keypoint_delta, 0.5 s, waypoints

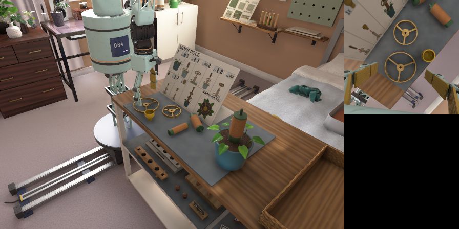R -124 619 988, 0 100 0, -36 0 -93, 164. Camera 698, 1 60 80, 100 -2 0

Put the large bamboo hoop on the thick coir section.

R495510506498499501497500501
